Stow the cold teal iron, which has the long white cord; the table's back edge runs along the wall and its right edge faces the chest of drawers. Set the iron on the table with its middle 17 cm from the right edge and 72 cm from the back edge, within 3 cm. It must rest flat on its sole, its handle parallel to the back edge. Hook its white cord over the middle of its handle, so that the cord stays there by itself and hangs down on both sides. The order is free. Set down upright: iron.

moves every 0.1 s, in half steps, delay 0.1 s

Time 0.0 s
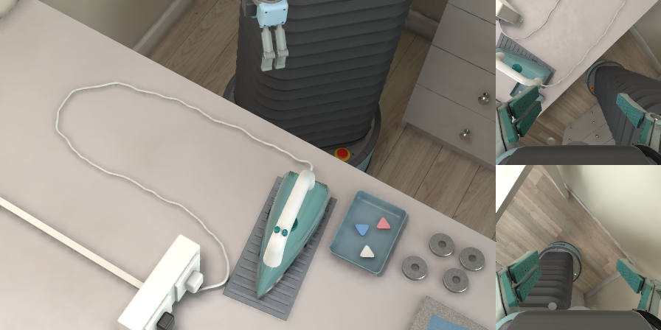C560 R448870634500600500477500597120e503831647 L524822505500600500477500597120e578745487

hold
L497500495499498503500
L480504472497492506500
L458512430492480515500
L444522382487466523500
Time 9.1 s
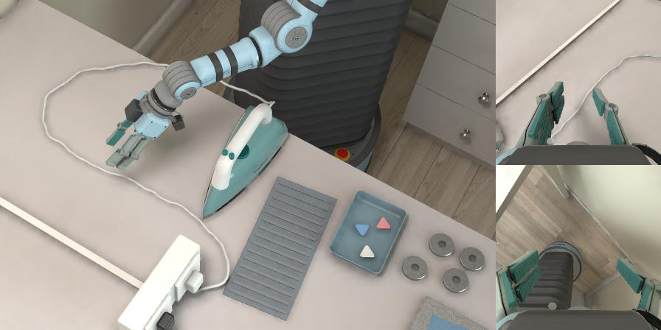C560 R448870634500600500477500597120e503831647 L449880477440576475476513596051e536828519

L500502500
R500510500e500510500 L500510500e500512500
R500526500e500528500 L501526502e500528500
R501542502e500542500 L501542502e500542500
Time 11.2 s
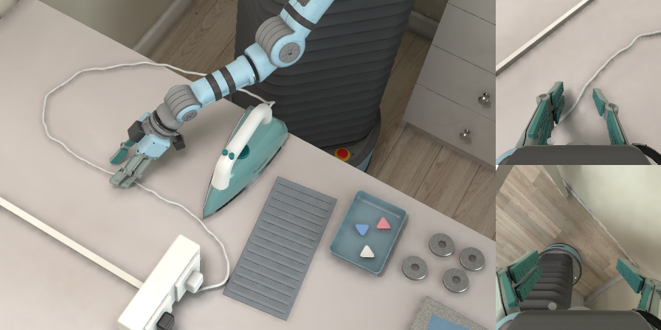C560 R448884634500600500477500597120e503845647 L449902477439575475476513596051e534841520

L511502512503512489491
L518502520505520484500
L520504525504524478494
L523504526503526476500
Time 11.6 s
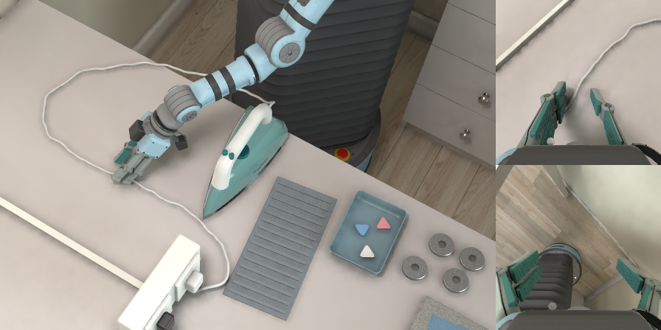C560 R448884634500600500477500597120e503845647 L451901480445581482488513598040e533839519

L526504527502526478494
L527504524502524478500
L526504523503526476494
L526506523500526475500
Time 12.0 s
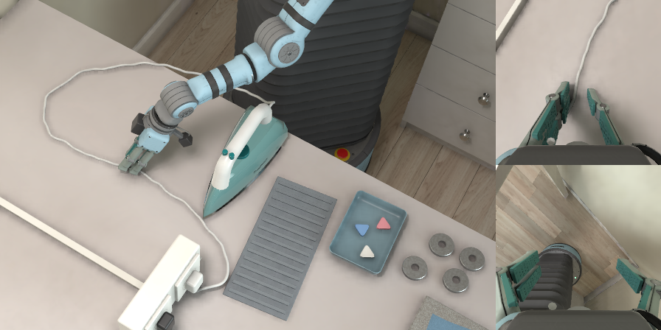C560 R448884634500600500477500597120e503845647 L455902484454589491507514599031e533839519

L526506523500526475493
L528506523500526475500
L527508522498524476495
L528508519498522479500
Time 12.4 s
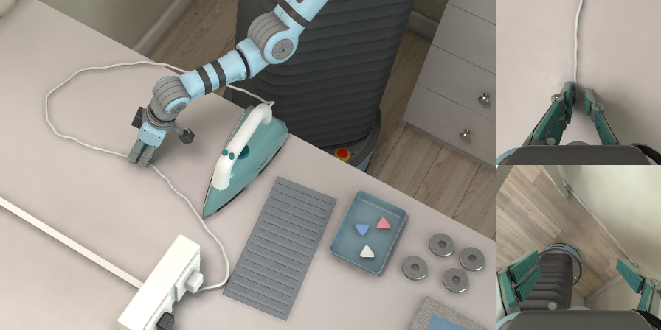C560 R448884634500600500477500597120e503845647 L460902489470595497528512595019e529836519

L524508515500516484486
L515506508502508490500
hold
hold
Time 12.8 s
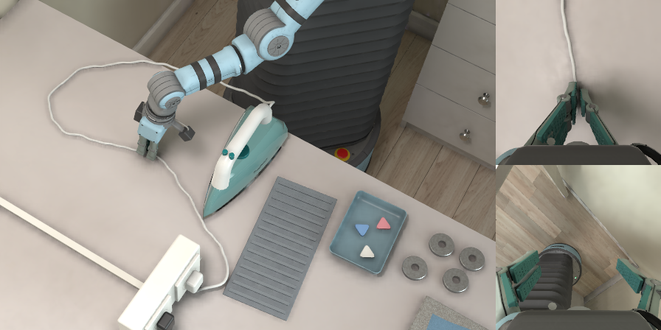C560 R448884634500600500477500597120e503845647 L464903491480598498541510590005e528835520

hold
hold
R500496500 L503502501
R500486500e500486500 L503490501e500484500
R502470499e500468500 L503472501e500468500
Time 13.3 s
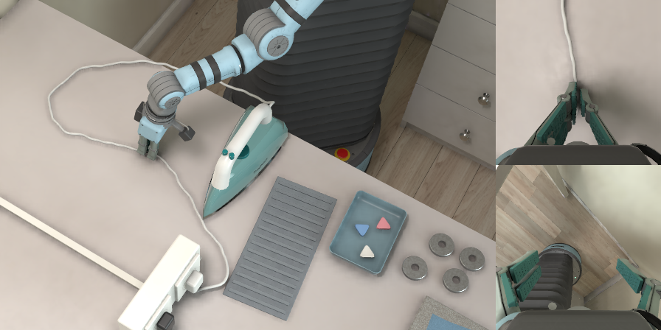C560 R448884634500600500477500597120e503845647 L464903491481598499541509591005e527835520

R502454499e500456500 L500454500e500456500
R501448502e498454501 L501446502e504458498
R501450502e498456501 L501448502e504460500
R501458502e500458500 L503458501e500458500
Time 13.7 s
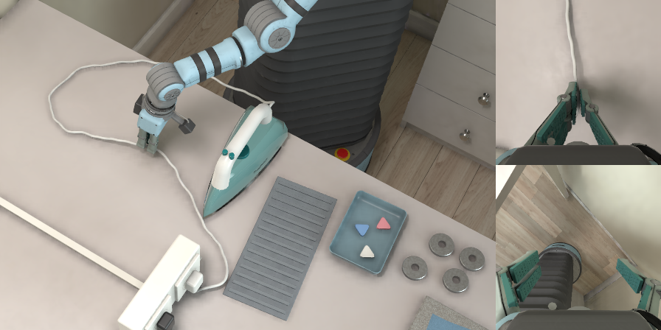C560 R448874634500600500477500597120e503837647 L464894491481598499541509591005e528827520

R500460500e500458500 L500460500e500456500
R500460500e500458500 L500460500e500458500
R502462499e502458499 L500460500e498458501
R502470499e504460500 L501470502e496454502
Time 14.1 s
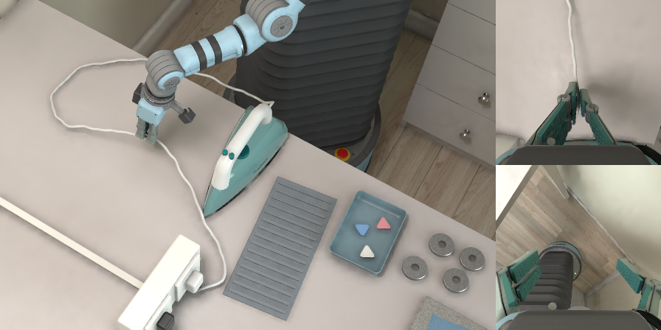C560 R448865634500600500477500597120e503828647 L464884491481598499541509591005e528818520

R501486502e503476501 L501486502e496470502
hold
hold
hold
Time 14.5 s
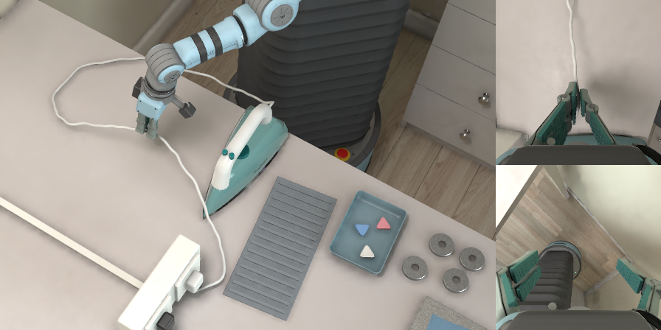C560 R448861634500600500477500597120e504822647 L465881492481598499541509591005e527812520

hold
L508486494500494500500
L518472488501488502500
L535456477499478503500
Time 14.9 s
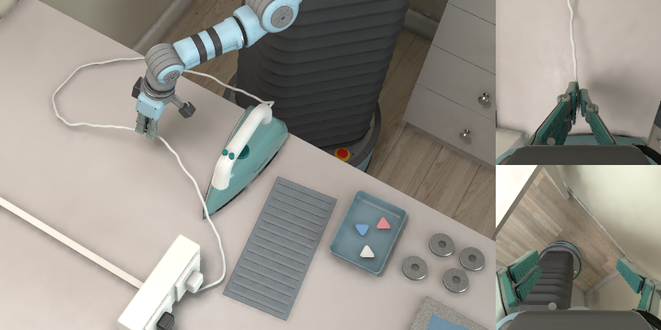C560 R448861634500600500477500597120e503822647 L465879491481598498538509592005e531814519

L550442466499470503500
R502498499 L559440462502468504500
L565444456502464504500
L568452453502464504500
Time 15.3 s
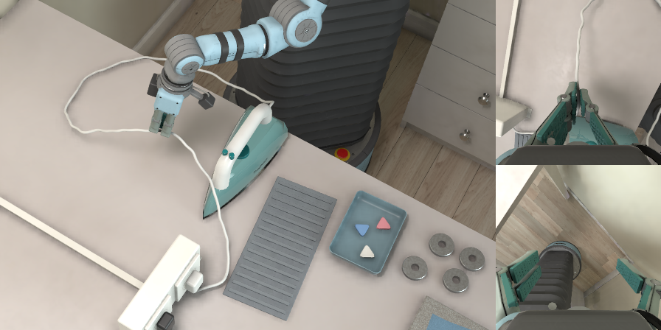C560 R448861634500600500477500597120e503822647 L474868485478597493520512597005e541818514

L572460448501464502500
L577466445501462502500
L582474445500462504500
L583478447500464504500
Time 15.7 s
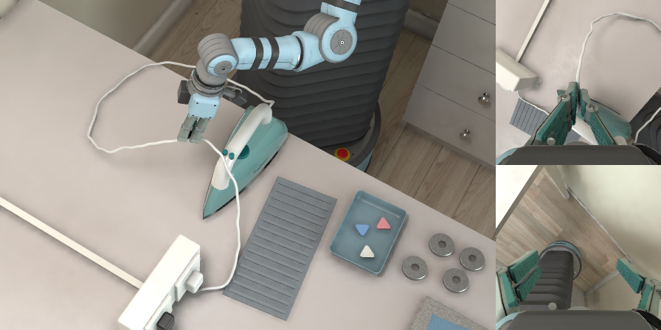C560 R448861634500600500477500597120e503822647 L492858472477596486489512599005e563813499

L582480454502464504500
L578486476502464504500
L576492502499462503500
L566500535500464500500
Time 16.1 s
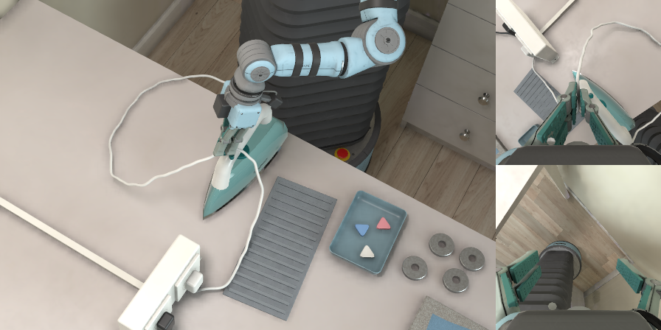C560 R448861634500600500477500597120e503822647 L507855465478595480465511593005e578803491

L559506559502464499500
L542512566503468501500
L524518562503472505500
L507524555503474505500
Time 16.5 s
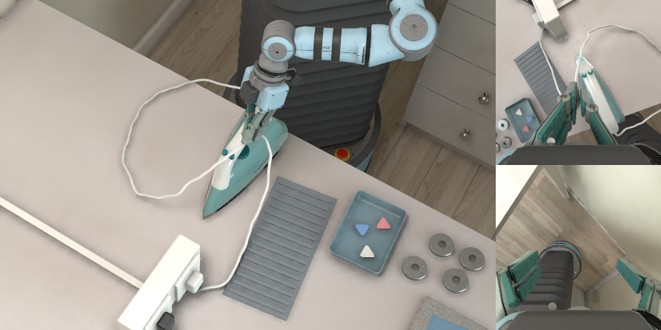C560 R448861634500600500477500597120e503822647 L519856475482595473442512581005e589792488

L492526549502476504500
L482526546501478502500
L479526545499478503500
L480522538498482501500
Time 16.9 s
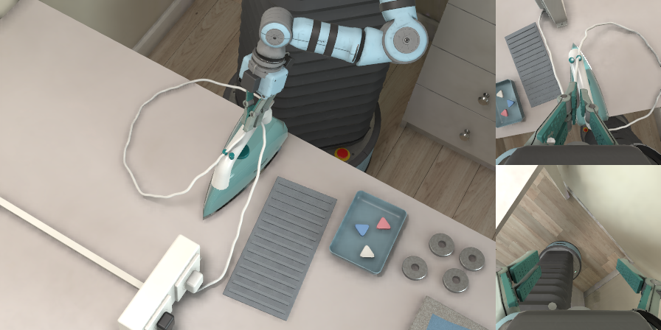C560 R448861634500600500477500597120e503823647 L518862486484594471428509569005e588811498

L485516531498486501500
L492508518
L498504508
L499502503
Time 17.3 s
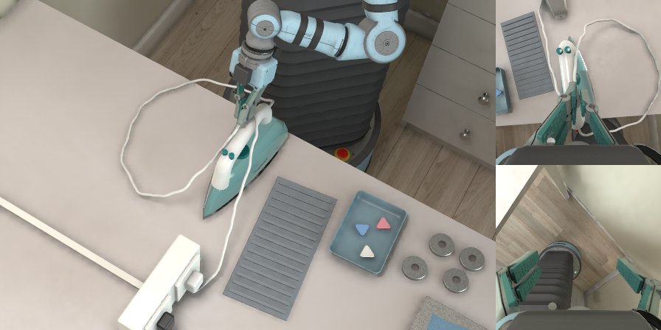C560 R448861634500600500477500597120e503822647 L515865492486594468422509562005e582824510

hold
L499500503501498502520
hold
L500498500500500500539
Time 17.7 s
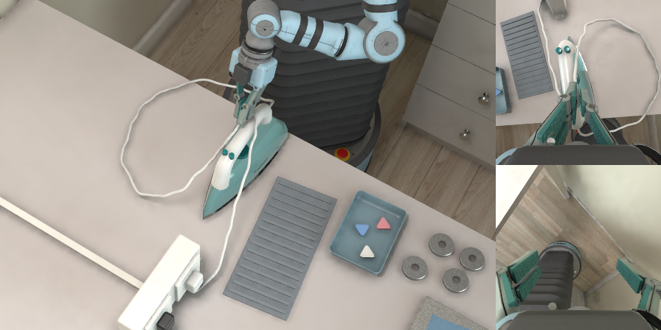C560 R448861634500600500477500597120e503823647 L515865492486594469421508561010e582824510

L500496500
L500494500500500500523
L502488499
L502482499500500500505
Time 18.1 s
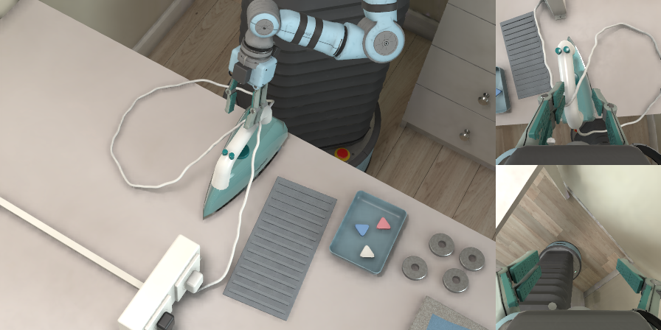C560 R448861634500600500477500597120e503822647 L515865493486594469422509561053e582823510

L500474500
L494464501500500500507
L474448502502502504500
L449436502504504507507
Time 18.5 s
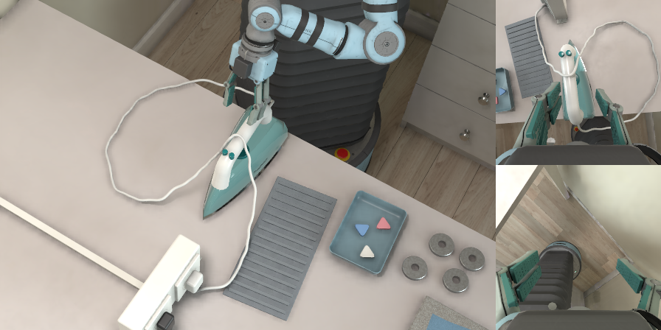C560 R448861634500600500477500597120e503822647 L515859493485594469422508561065e581821507

L429438506505504513500
L421448508503506519503
L433462506502506517500
L457476505499504512500
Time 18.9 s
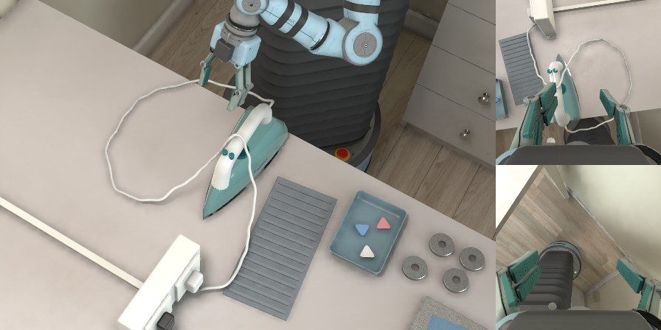C560 R448861634500600500477500597120e504823647 L499845494475593472424498565075e565821507

L479488502499502507500
hold
hold
hold
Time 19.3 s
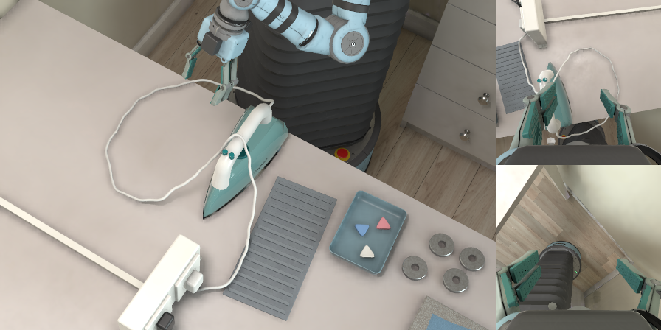C560 R448861634500600500477500597120e503823647 L495843494471592473425495565075e563821508

hold
hold
hold
hold
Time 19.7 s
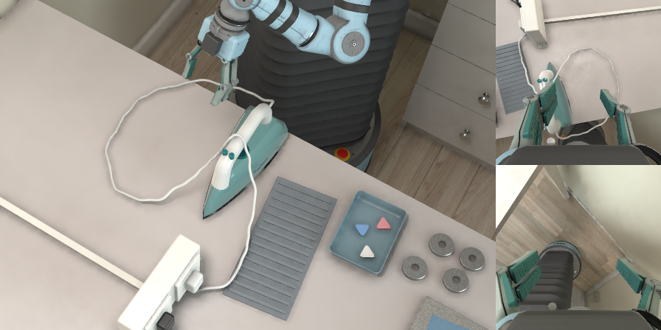C560 R448861634500600500477500597120e503822647 L495843494470592473425495566075e563821507

hold
hold
hold
hold
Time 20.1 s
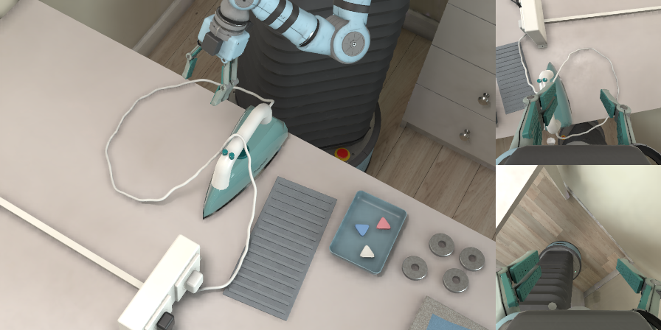C560 R448861634500600500477500597120e503822647 L495843494470592473425495566075e563821507

done
